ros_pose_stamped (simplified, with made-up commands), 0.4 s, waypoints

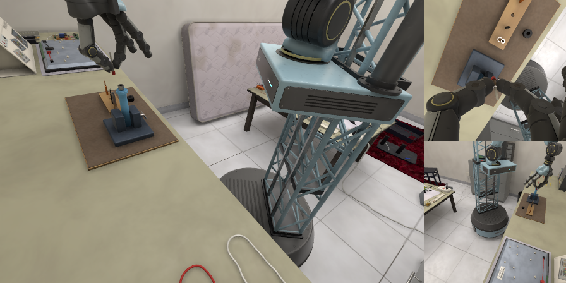R 596 133 1010, -4 -10 -99, -44 -89 10, 1, tips 0 -14 175, 30 105 172, 0 11 178, -30 105 172. Camera 323 682 1209, -3 -79 -61, -99 -5 10
pose: {position: {x: 0.5959, y: 0.1330, z: 1.0098}, orientation: {x: 0.972, y: -0.227, z: -0.007, w: 0.051}}
gripper: {position: 0.0014}
thumb: {thumb_x: 0.0000, thumb_y: -0.0141, thumb_z: 0.1752}
index: {index_x: 0.0303, index_y: 0.1048, index_z: 0.1717}
middle: {middle_x: 0.0000, middle_y: 0.0105, middle_z: 0.1777}
ring: {ring_x: -0.0303, ring_y: 0.1048, ring_z: 0.1717}

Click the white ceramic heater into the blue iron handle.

pose: {position: {x: 0.5603, y: 0.1784, z: 1.0201}, orientation: {x: 0.973, y: -0.227, z: -0.010, w: 0.051}}
gripper: {position: 0.0000}
thumb: {thumb_x: 0.0000, thumb_y: -0.0079, thumb_z: 0.1723}
index: {index_x: 0.0303, index_y: 0.0961, index_z: 0.1761}
middle: {middle_x: 0.0000, middle_y: -0.0003, middle_z: 0.1735}
ring: {ring_x: -0.0303, ring_y: 0.0961, ring_z: 0.1761}
